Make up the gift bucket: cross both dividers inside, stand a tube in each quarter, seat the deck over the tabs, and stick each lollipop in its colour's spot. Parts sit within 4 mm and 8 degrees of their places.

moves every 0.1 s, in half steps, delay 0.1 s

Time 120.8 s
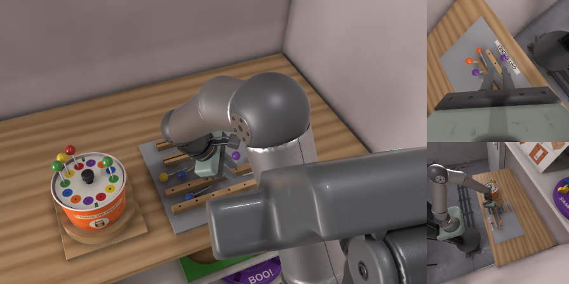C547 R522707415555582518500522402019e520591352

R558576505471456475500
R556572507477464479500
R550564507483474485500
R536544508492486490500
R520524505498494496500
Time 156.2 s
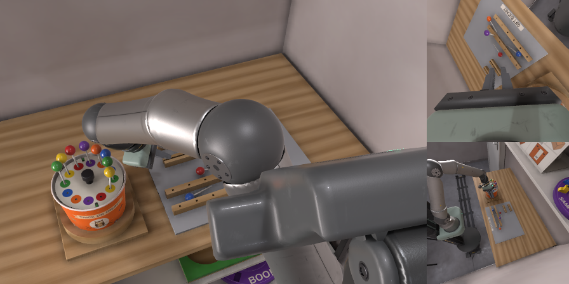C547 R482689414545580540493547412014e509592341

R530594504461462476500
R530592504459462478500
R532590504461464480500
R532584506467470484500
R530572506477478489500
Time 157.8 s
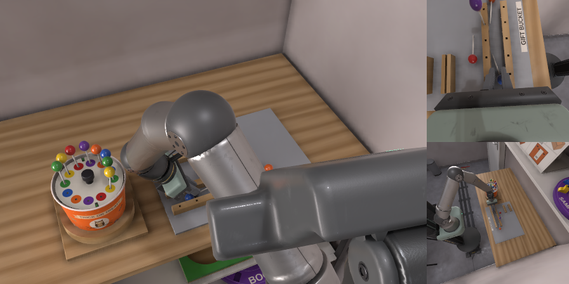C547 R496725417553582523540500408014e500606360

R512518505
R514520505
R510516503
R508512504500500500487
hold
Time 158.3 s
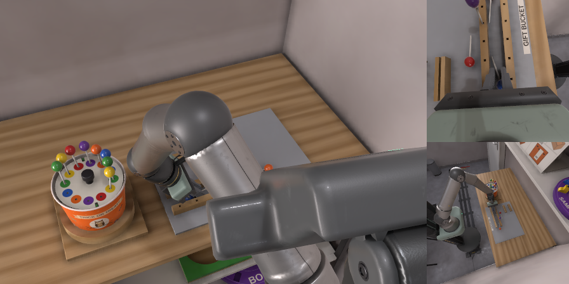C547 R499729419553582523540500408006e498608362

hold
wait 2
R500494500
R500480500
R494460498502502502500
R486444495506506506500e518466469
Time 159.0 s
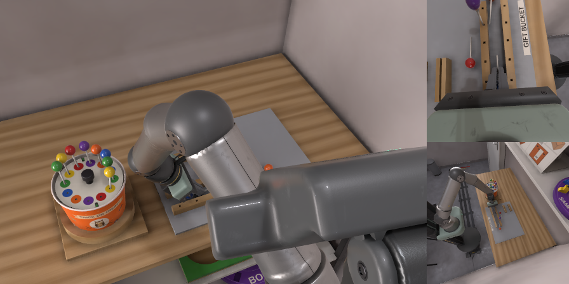C547 R499726419553582523540500408003e501606360

R469434490515514515500e524458455
R451426484521520525500
R437422479528526533500
R429420478530530537500
R427420476530532539500
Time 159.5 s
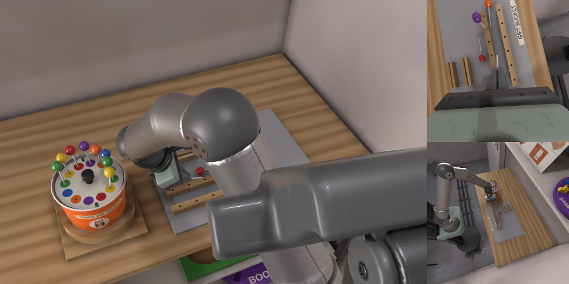C547 R487707415539587531520525405003e509593345

R427420478528532541500
R427418476524532541500
R429418478522532543500
R427418478522532543500
R427420476522532543500
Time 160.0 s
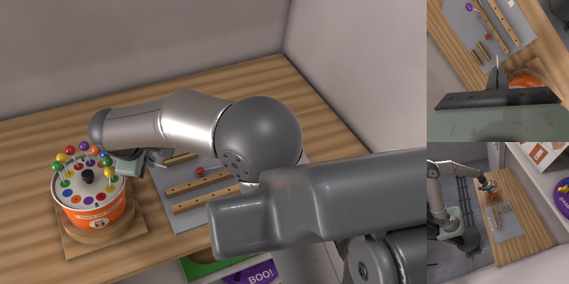C547 R467684408515588544476547415003e519586333

R421432474518532545500
R414446472516532547500
R404468469515530549500
R398488463513530549500
R400502465511530550500
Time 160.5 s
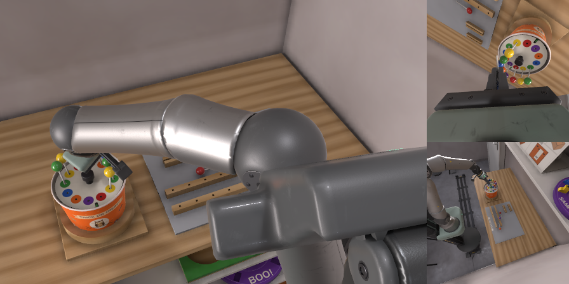C547 R442669400492582557433538436003e519585326

R410514469509528550500
R435538479507524550500
R459562488504522546500e456518464
R482568495502516534500
R496562496501508520500
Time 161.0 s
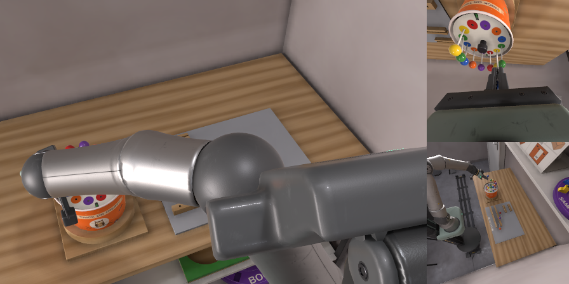C547 R424679393473570566410506457003e506590318

R502542502501504510500
R500520500
R502508500
hold
hold
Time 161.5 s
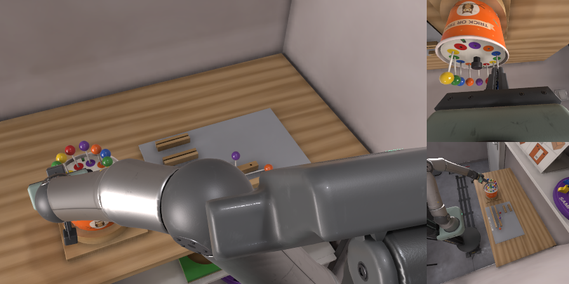C547 R424687393470568567409500459003e503592316

hold
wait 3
R498500502
R498502504
R498504502
R500506500
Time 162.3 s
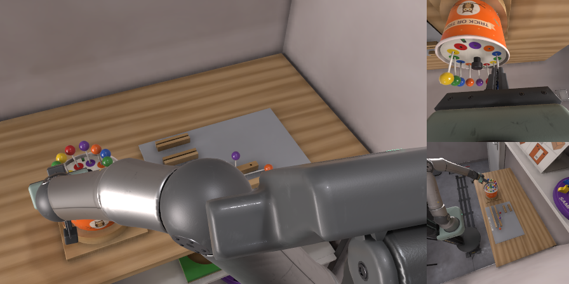C547 R424687394470568567409500459003e502592316

R500508500
R500510500
hold
hold
hold
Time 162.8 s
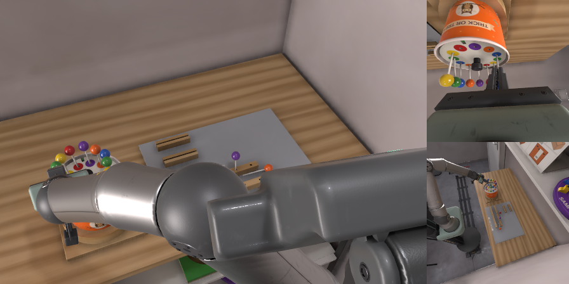C547 R423688394470568567409500459003e501593315

R502502500
R502496500
R502494498
R500494496
R500498496
R500502498
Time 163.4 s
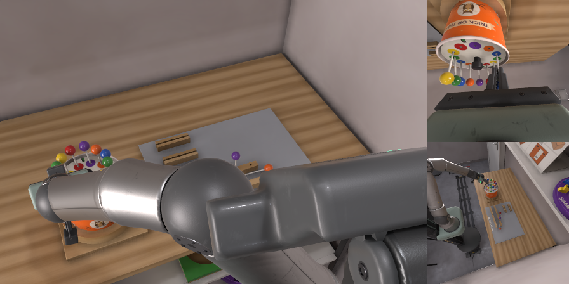C547 R424687393470568567409500459003e503592316

R500504500
R500506500
R500508500
R500510500
hold
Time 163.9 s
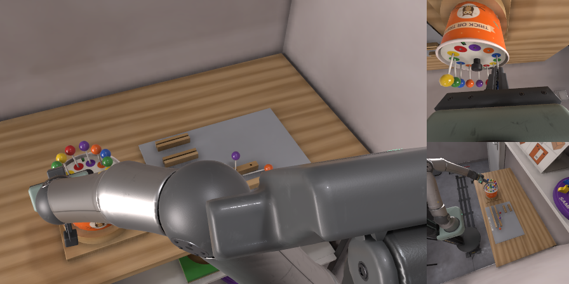C547 R424688393470568567409500459003e502593315

hold
hold
R500506500
R498512500500500498500
R498516500502500496500
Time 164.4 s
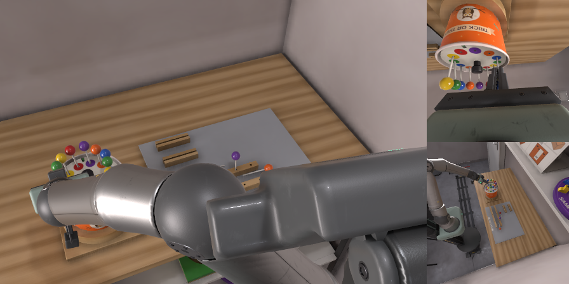C547 R424690393471569567409501459003e500594315

R500514502502500496510
R500508500500500498500
R500502500
hold
hold
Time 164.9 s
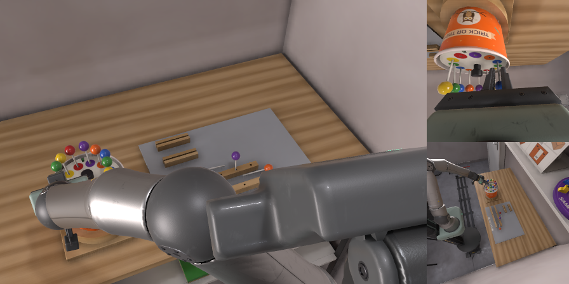C547 R423692393472569567409502459013e499595315

R504492492
R507480482
R512462467500500498500
R518448461500498492500
R520434469499490482500
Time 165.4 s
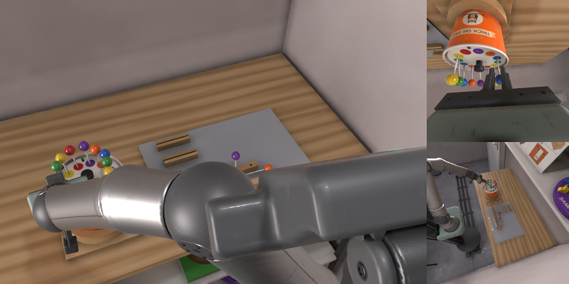C547 R426684387473569567409504459013e507590315

R521428487496484470500
R535442514494480458500
R554462537493476450519
R573482556491472448500
R583498564489472450500
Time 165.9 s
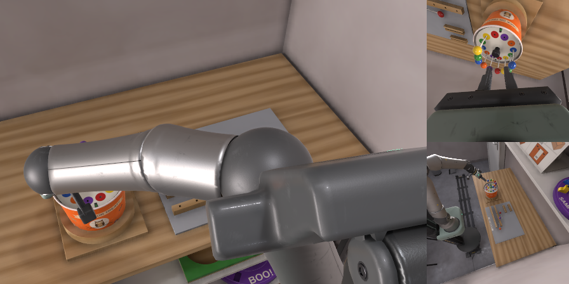C547 R439671392490580559427534440032e519585323

R584512568487472451500
R579522564487470451500
R575544558486468453500
R571562552482468455500
R567574551480470455500
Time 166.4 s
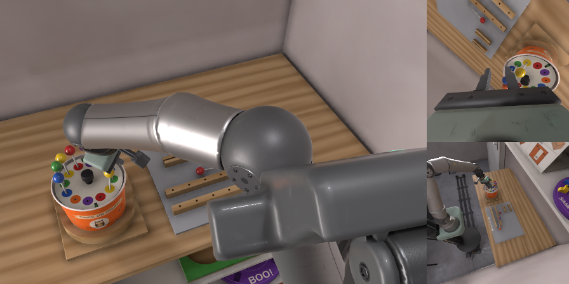C547 R459678408510587549463549421032e518586330

R565578549478470455500
R564578547476468457500
R562576547474468459500
R562576547474468459500
R562578547472468461500
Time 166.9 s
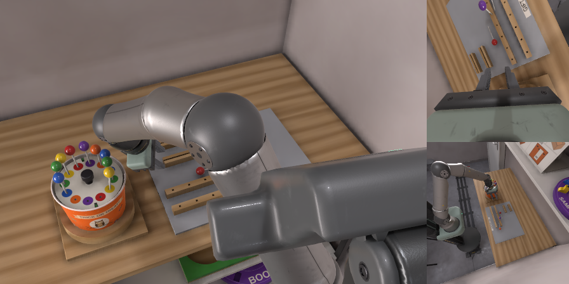C547 R478702423537587534512532406032e505597349

R562576547470470463500
R562572545470474465500
R556568539477478473500
R548558530485484481500
R531540518492492490500
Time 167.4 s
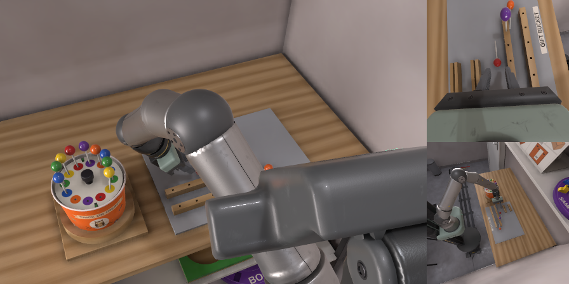C547 R494721434554580524539502408032e498611366

R516524509
R508510504
R502502500
hold
hold
hold
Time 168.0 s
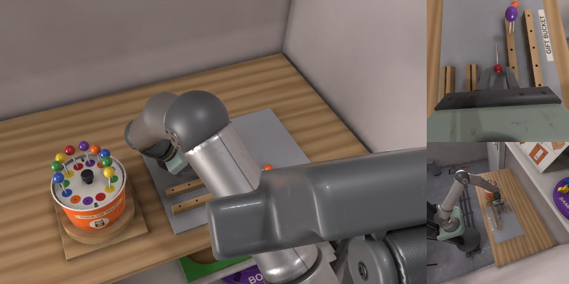C547 R496724435555580524540500408032e498613368

R502504502
R506510504
R512516505
R514518505
R512516505
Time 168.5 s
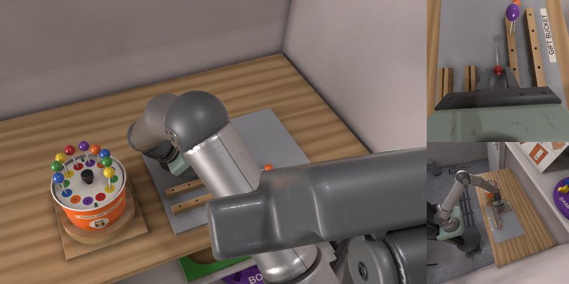C547 R499728436555580524539500408032e498615369

R508512504500498498468
R504506502
R500502500500500500500
hold
R500500500
R500490500
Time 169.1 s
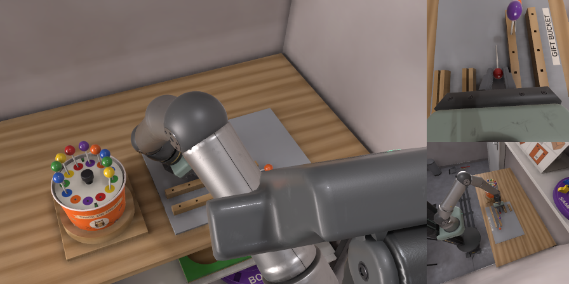C547 R500729437555580524540500408023e497615370

R500478500e501488488
R496462498502502502500
R490448493508506506500
R481440485517516513500
R469440476525524521500
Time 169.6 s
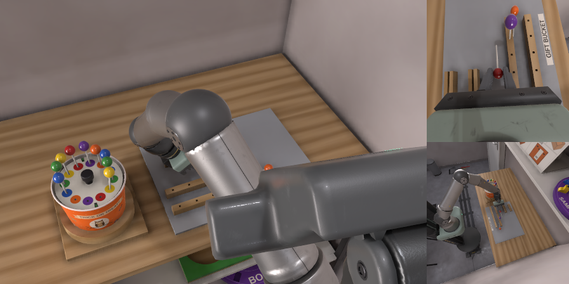C547 R498719436553581526536506407023e500608363

R460442470531530526500
R458442466533534528500
R456442466534534530500
R454442468532534532500
R456440466530536535500
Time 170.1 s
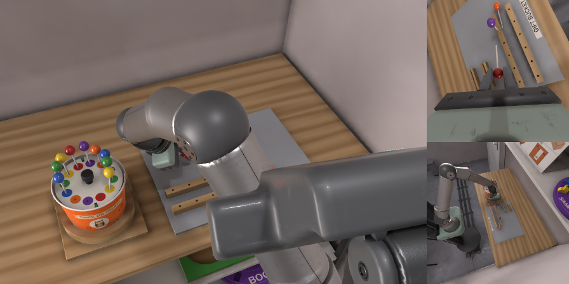C547 R487703427540584537502539408023e505596347

R456440466530536535500
R454442466530536537500
R454442466528534537500
R456440466524534539500
R456442466524534539500
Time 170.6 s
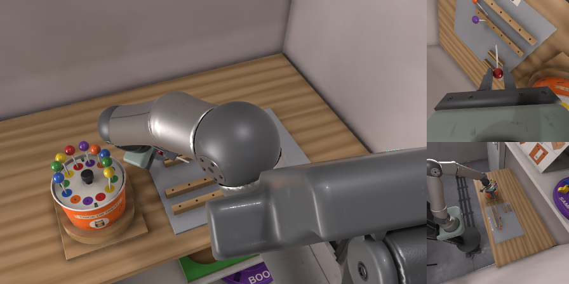C547 R476688418526584548461555426023e512589335

R456446466524534539500
R452452464522534541500
R446466459520534543500
R442482455518534545500
R437492449516532547500
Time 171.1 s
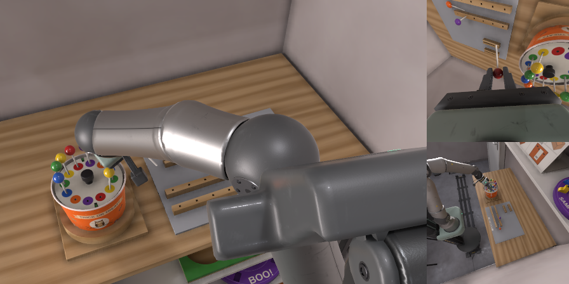C547 R461674407510579560418541460023e519585324

R437496449514532547500
R439502451514530545500
R446508455512526541500
R460518466508518530500
R477526481505512518500
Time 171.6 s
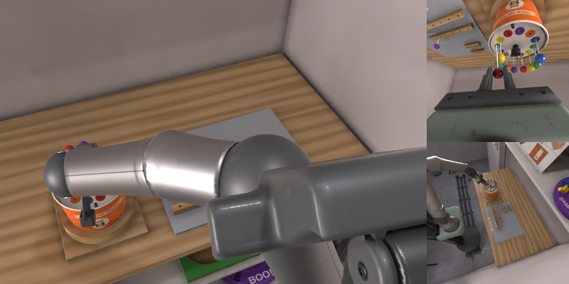C547 R445675393496572569401506488023e515586317

R490526493503506510500
R498518498
hold
hold
hold
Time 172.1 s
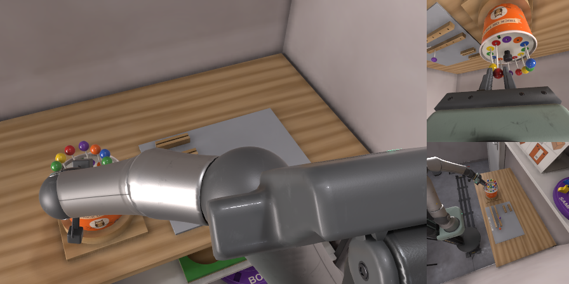C547 R443679392494571571400500492023e513587316

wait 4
R498502498
R498504496
R500506498
R500506500
R500508500
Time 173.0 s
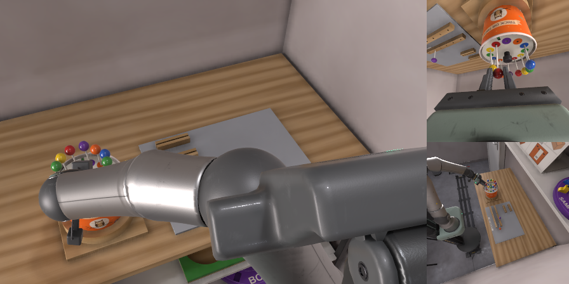C547 R443680391494571571400500492023e512587316

R500510500
hold
hold
hold
R500506498502500500500
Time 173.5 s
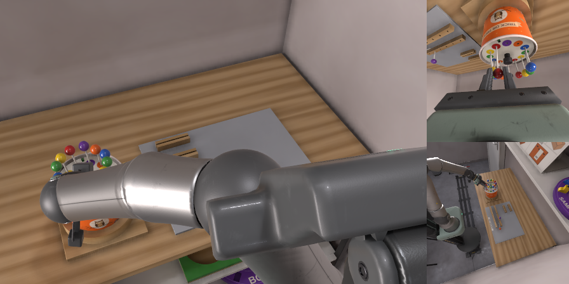C547 R443682391494571571400500492023e511588315

R500512498
R500516498504500500500e483508487
R500514500504500500510
R500508498502500500509
R500502500
